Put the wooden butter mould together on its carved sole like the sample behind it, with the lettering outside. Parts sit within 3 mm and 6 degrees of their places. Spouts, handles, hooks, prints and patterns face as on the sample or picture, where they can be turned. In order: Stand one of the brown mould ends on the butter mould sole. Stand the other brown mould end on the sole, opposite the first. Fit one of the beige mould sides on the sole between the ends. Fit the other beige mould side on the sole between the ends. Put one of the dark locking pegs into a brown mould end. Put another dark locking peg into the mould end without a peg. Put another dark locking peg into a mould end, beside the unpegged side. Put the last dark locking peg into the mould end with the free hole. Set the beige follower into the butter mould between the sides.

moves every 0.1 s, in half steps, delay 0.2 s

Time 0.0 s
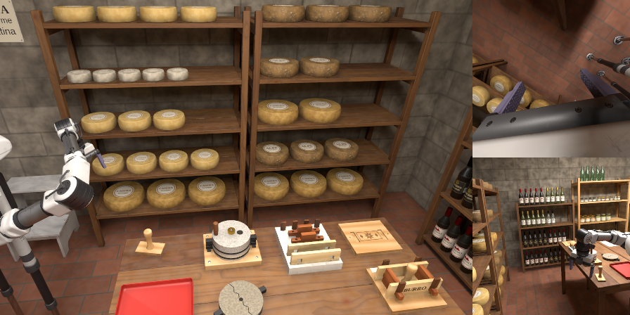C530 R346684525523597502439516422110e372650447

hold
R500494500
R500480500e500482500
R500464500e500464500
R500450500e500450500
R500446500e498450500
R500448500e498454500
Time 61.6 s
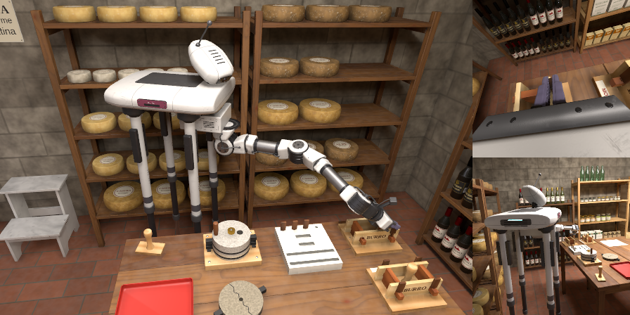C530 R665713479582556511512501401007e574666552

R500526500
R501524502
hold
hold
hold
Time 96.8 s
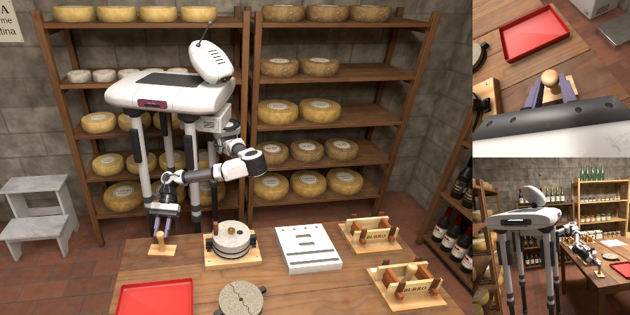C530 R429719469491565424401500512036e521653504

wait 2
R500500497500498500500
R499500493500494500500e492496497
R498502489502492499500e488496495
R499502487502492499500e488500495
R501502492500494500500e492502497
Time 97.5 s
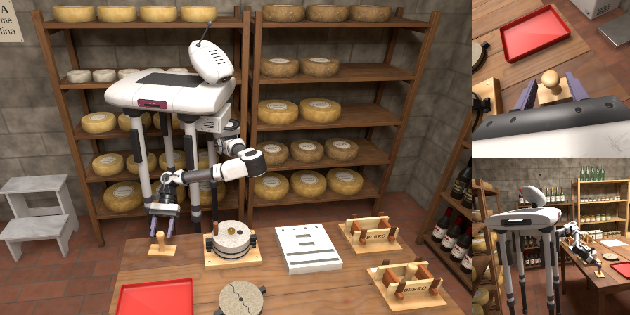C530 R429719468493565424400500510056e519653503

hold
hold
hold
R499500498500500500460
R499500498500500500460
R500500500500500500460
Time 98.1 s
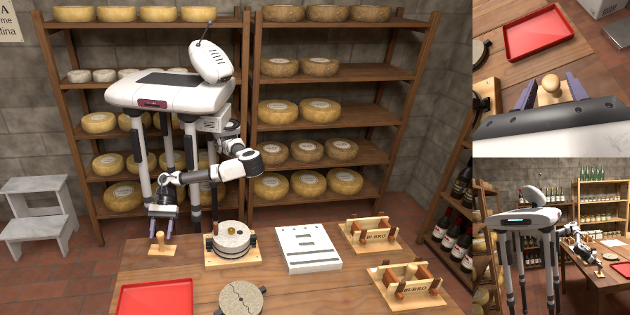C530 R429719467495565424400500506056e518653503

hold
R500500500500500500460
R500500500500500500468
hold
hold
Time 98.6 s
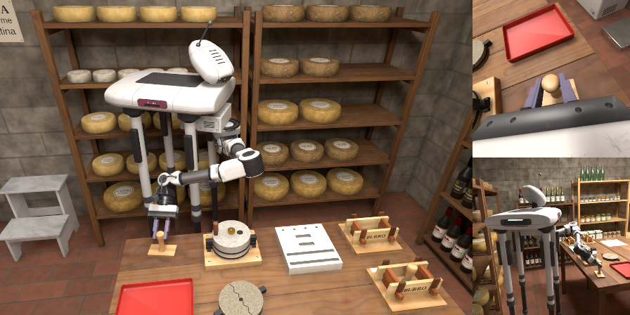C530 R429719466495565424400500506030e518653503

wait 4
R500474500
R500446500
R500412500
R498392501e514464517
R500380500e516474515
R502378499
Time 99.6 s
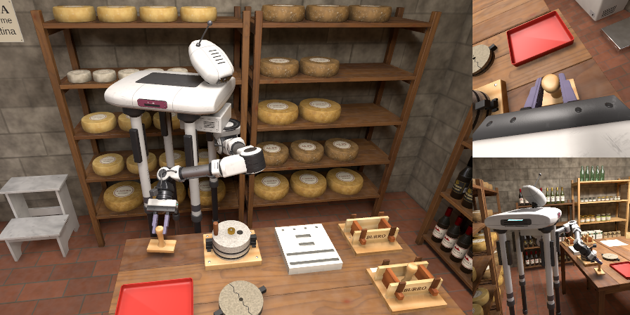C530 R429710466495565424400500506030e519649504

R510380499e516478515
R523384502e525492513
R554404504500498500500
R585428506
R607460510500496500500
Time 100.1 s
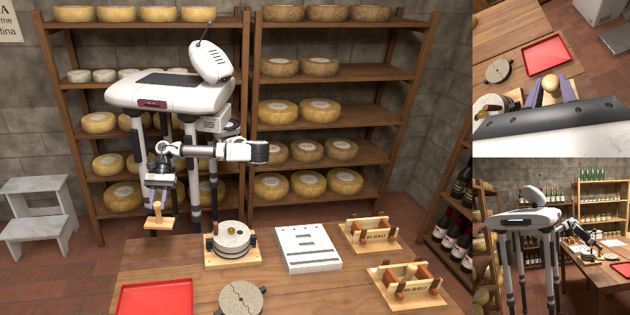C530 R432677466495565424400500506030e527642510

R617486512
R620502512500496500500
R621506514
R621506514500496500500e597530590
R621506511e592532600
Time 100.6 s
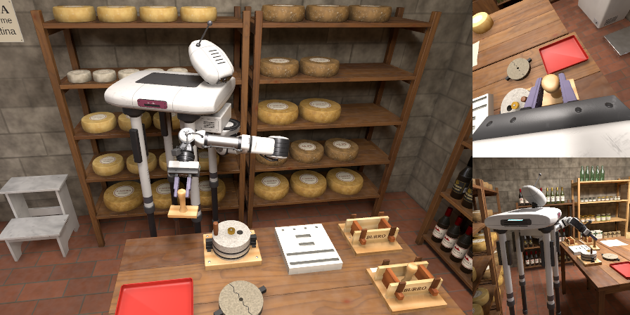C530 R456670468497565424400500504030e547645522

R620506512
R620506512500498500500
R622504513500496500500
R622504513
R620504512500496500500
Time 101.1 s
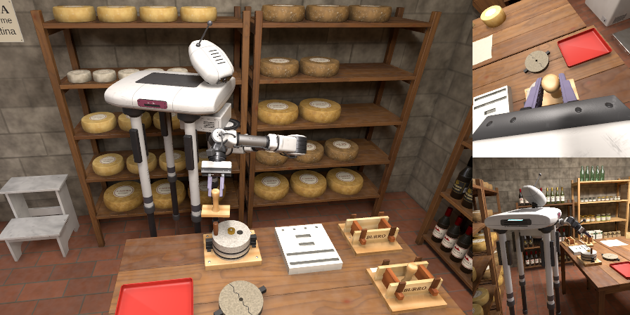C530 R489672472498565424400499502030e573658552

R620506512499496498500
R620506512
R622504513500496500500
R622504513e508554586
R621504514500496500500e502550575
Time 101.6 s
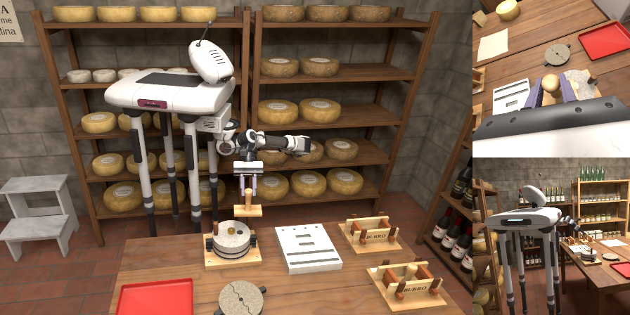C530 R516673474500564423400500499030e580669574

R620506512500496500500e497544564
R620504512
R620506512502496499500
R621506514
R620504512500496500500
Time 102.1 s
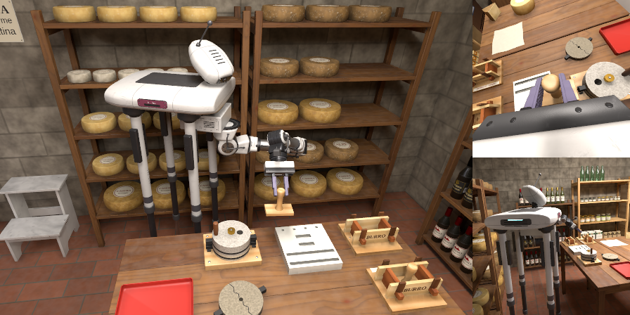C530 R547674477502564424400499496030e581681592

R622504513
R622504513499496498500
R621504514
R620504512500496500500
R620504512500496500500e500504494
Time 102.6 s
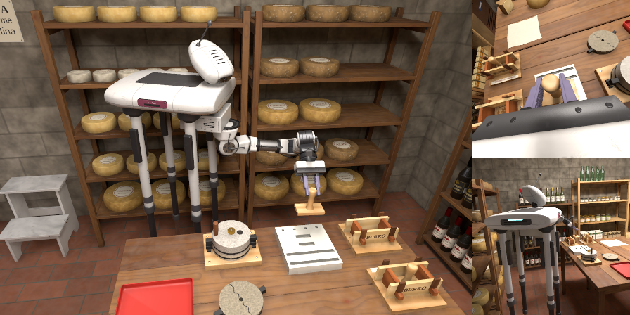C530 R580676480505564424400500494030e579686602

R621506511e502502487
R620506512500496500500e502500485
R621504514e504488483
R620502512500496500500e506482473
R621504511499496498500
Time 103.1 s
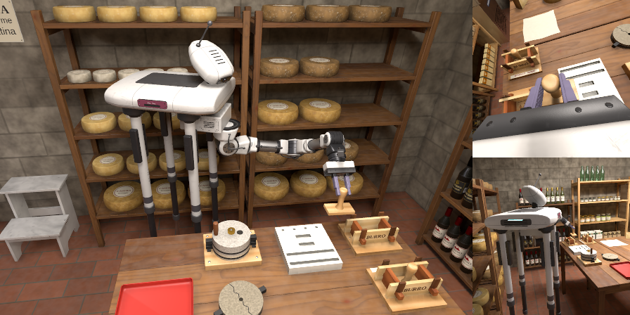C530 R608677482506565424400500491030e579687600

R618508511499496498500
R608522512
R590544509502496499500
R558568505
R525582502
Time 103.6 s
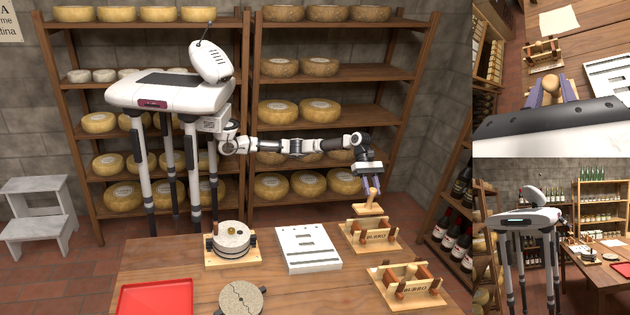C530 R638680485508565424401500489030e581682592

R506570500
R500548500
R499522498
hold
hold
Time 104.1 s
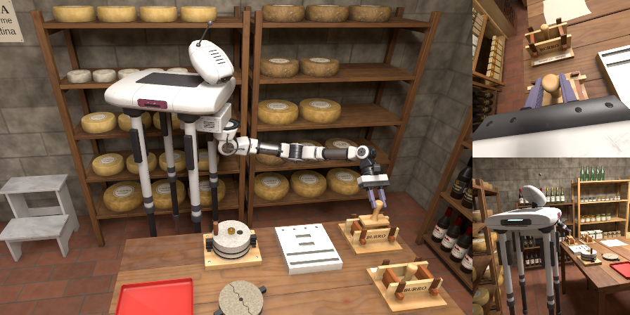C530 R646696486510565425401500488030e580688591

R498498501
hold
R500500500498500501500
R500500500
R500504500497500500500
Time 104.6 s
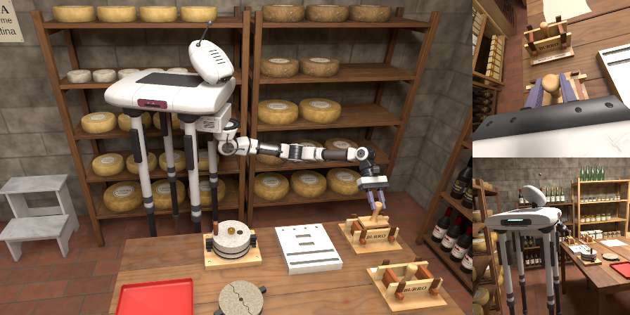C530 R645697486510565425401500488030e580689591

R498508501
R498512501
R500512500
R500512500
R500512500
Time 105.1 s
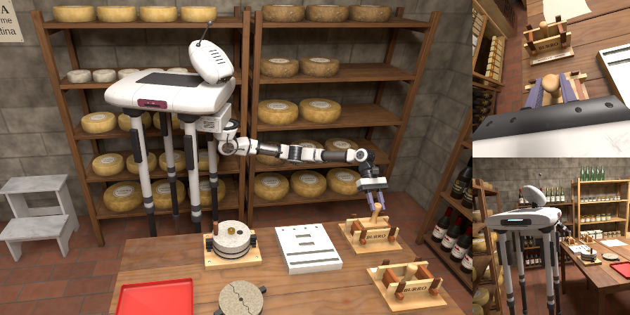C530 R645699486510564424401500488030e579691592

R500512500
R500512500
R500512500
R500512500
R501512502
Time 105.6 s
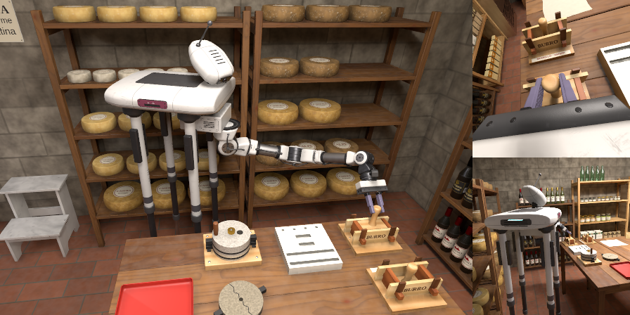C530 R645702486509564424401500488030e579692592

R498512501
R498512501
R500512500
R501512502
R500512500
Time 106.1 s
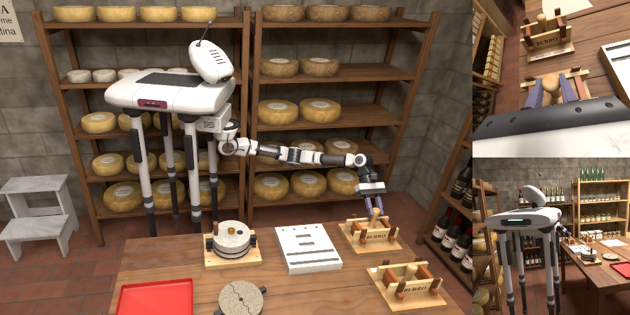C530 R645705486510564424401500488030e579695593

R500512500
R500512500
R500512500
R500512500
R500510500
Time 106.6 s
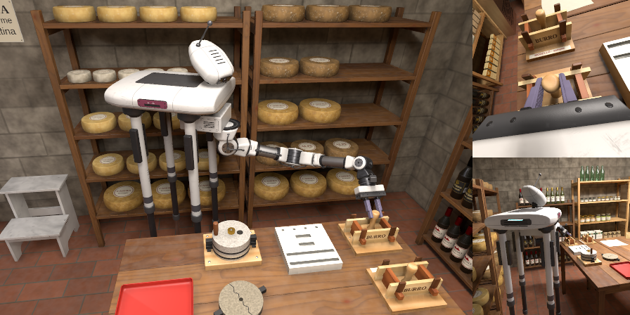C530 R645708486509564424401500488030e578696593

R501512502
R498512501
R498512501
R500512500
R500512500
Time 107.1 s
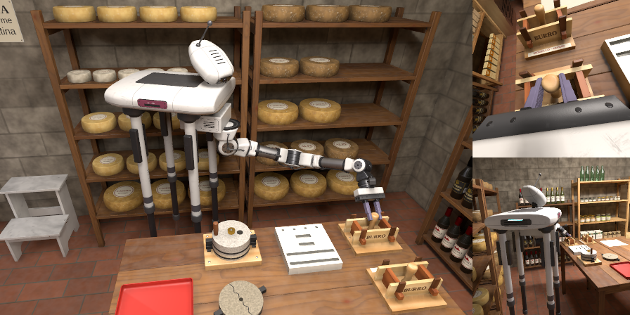C530 R645712486510564424401500488030e578698593

R500512500
R500510500
R500508500
hold
hold
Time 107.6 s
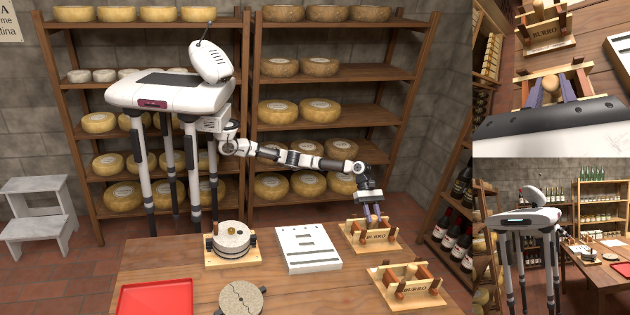C530 R645714486509564424401500488030e577699593

hold
R500502500500500500520
hold
hold
hold
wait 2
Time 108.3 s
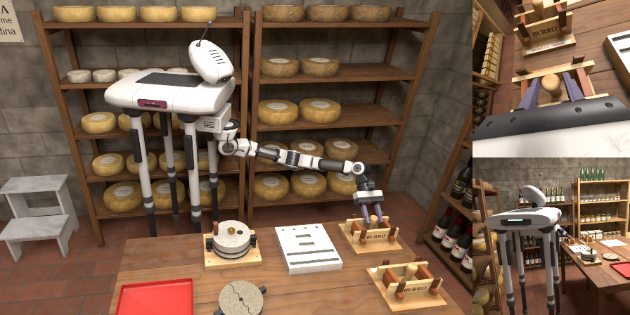C530 R645715486510564424401500488050e577700593

R500486500
R498464501
R496440514500500500529
R495424536
R493426565e500482543
R490436586
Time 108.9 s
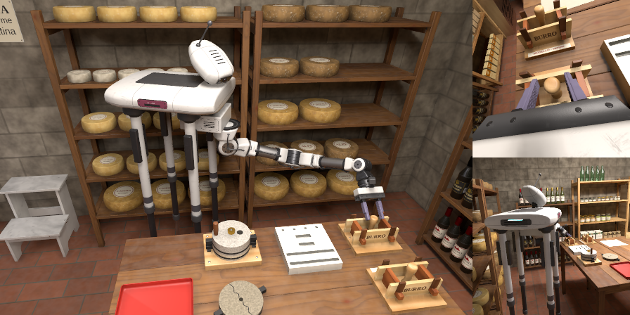C530 R645707488510564424401500488050e578695595

R489456584
R491468569
R494482542
R497492518
hold
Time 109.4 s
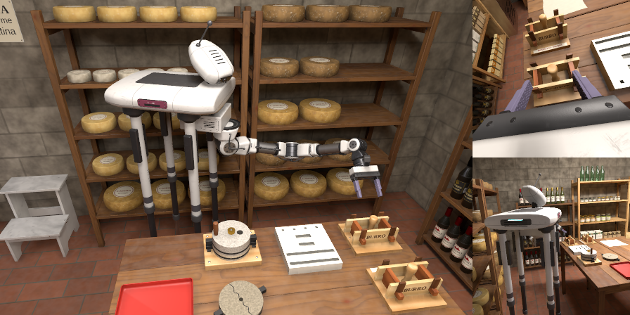C530 R643694506510564424401500487079e576694608

R499500498
hold
hold
hold
hold
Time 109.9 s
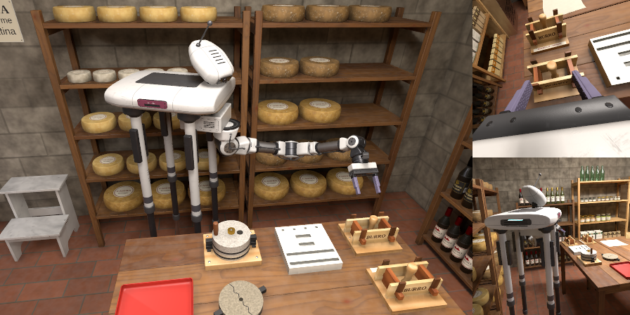C530 R642693507510564424401500488079e576694608

hold
hold
hold
hold
hold
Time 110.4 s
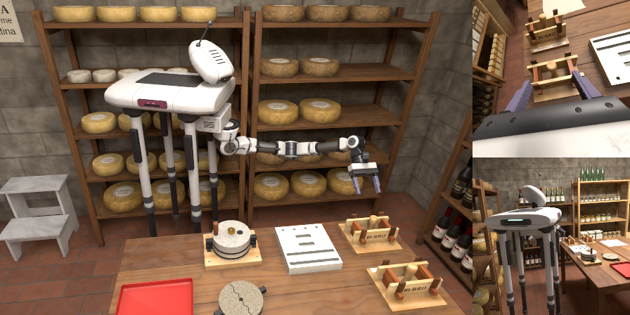C530 R642693507510564424401500488079e576694608

done
